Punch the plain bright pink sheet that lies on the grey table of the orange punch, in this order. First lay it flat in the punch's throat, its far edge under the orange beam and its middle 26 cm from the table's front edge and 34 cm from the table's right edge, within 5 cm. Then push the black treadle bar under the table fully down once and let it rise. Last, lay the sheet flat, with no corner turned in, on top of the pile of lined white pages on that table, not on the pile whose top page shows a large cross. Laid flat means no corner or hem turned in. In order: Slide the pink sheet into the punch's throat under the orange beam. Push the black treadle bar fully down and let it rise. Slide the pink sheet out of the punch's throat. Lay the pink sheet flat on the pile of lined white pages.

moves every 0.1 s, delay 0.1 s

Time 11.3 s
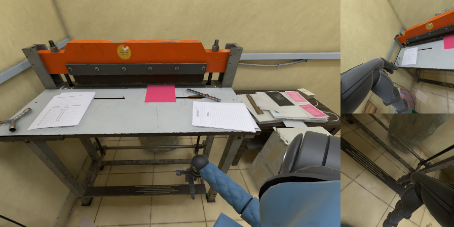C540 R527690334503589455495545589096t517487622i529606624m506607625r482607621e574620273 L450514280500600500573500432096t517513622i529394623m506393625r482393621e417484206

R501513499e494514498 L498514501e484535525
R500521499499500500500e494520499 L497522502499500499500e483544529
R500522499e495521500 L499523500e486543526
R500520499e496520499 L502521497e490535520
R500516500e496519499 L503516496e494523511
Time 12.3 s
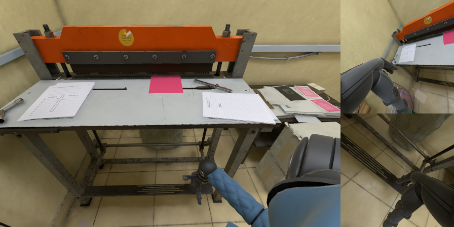C540 R533689328503589455495545589096t517487622i529606624m506607625r482607621e578619265 L457512274500600500573500432096t517513622i529394623m506393625r482393621e415492214

L499500500
R500503499
R500513500500501501500e503499508
R501524501e503499513
R501533502e494502512
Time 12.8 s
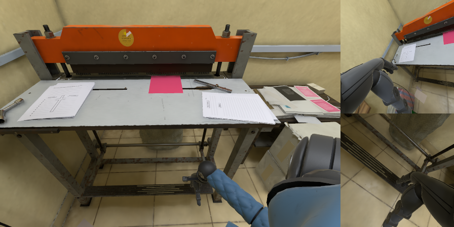C540 R533695328502589454496546589096t517487622i529606624m506607625r482607621e578618267 L456513274500600500573500432096t517513622i529394623m506393625r482393621e415492214

R500536502e487504511
R500533501
R501530501
R500533497
R501536496m500508500
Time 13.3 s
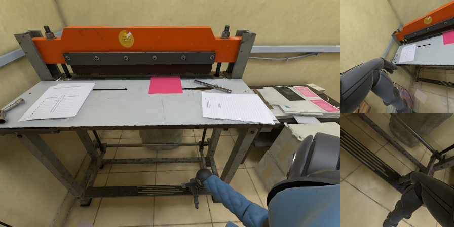C539 R533712331501590457496543590096t517487622i529603624m506601625r482606621e572620273 L456513274500600500573500432096t517513622i529394623m506393625r482393621e415493215

R501534495i500503499m500510499
R501532494i501505498m500511499r500501500
R501530493i501507498m500513499r500502499
R501525492i501508497m500514498r500503499
R501517492i501509497m500515498r500503499
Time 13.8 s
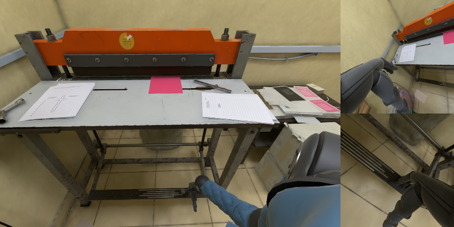C539 R533723333501592460496540591096t517487622i529601625m506601625r482605621e566621277 L456513274500600500573500432096t517513622i529394623m506393625r482393621e415493215

R501513492m500516497r500503499
R501512492493500500500i501510496m500517497r500504499
R500500500500500500500t500502500i501509496m500516497r500501499 L501499501
Rt500502501
Ri501511496m500517497
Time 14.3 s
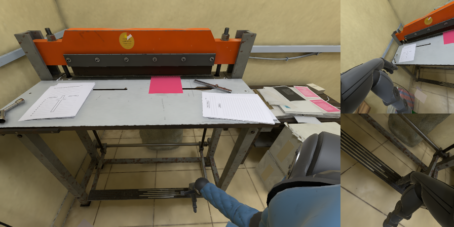C539 R533722332501593464497536593094t517489622i528599626m506600625r482606621e566621275 L456513274500600500573500432096t517513622i529394623m506393625r482393621e415493215

Rm500520497r500501500
Ri502515494m500521497
Ri502517493m500522496r500500501
R501507498i502518493m500522496r500499500
R501506498i502517493m500523496r500499500
R501505498i502516493m500523495
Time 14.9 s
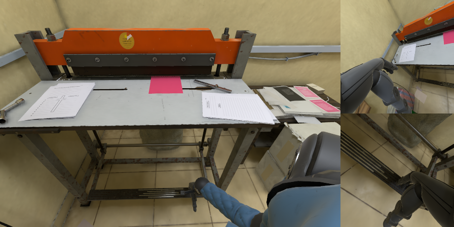C539 R533722332501593464497536593096t517489623i529602625m506601625r482605621e567621274 L456513274500600500573500432096t517513622i529394623m506393625r482393621e415493215

R501505499i502515493m500523495
R501505499m500523495
R502505499m500524495
R502505498i501510495m500524494
R502505498i501508496m500525494
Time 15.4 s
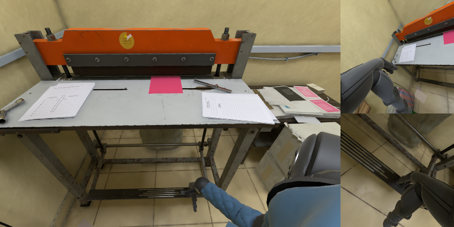C539 R533720332501593464497536593096t517489623i529608622m506602625r482605621e568621273 L456513274500600500573500432096t517513622i529394623m506393625r482393621e415493215

R502505498i501507497
R501508498t500498500m500528493r500501500
R501514498t500498499m500529492r500502500e495499518
R501519499e495499524 L501500501
R502519499i500504498m500529492
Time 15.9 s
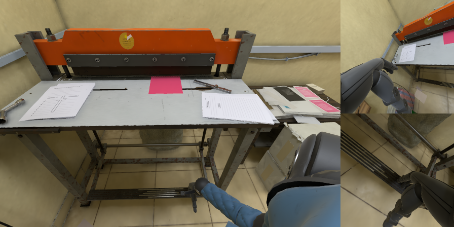C539 R533722332501593464497536593096t517487622i530610622m506603625r482607621e568621274 L456513274500600500573500432096t517513622i529394623m506393625r482393621e415493215

R502516499i500503499
Ri500502499
Ri500501499m500529491
hold
Ri500501500m500530491
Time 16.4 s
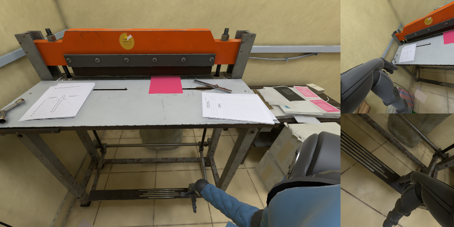C539 R533724332501594465497535594096t517487622i529609622m506603625r482607621e568621276 L456513274500600500573500432096t517513622i529394623m506393625r482393621e415493215

R502510497i500501500m500531491
R502513497m500531490
R502515497i500499500m500531490
hold
Ri500499501m500532490
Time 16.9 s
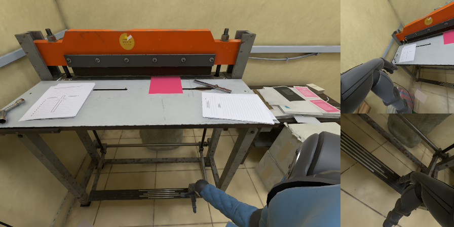C539 R533725333501594466497534594096t517487622i529608623m506602624r482607621e567621277 L456513274500600500573500432096t517513622i529394623m506393625r482393621e415493215

hold
Rm500533489
R502511496i500498501 L502499501
R501508496e491496515 L502495501e501497499
R501502497i500497501m500532489e490491515 L503490500e502493498
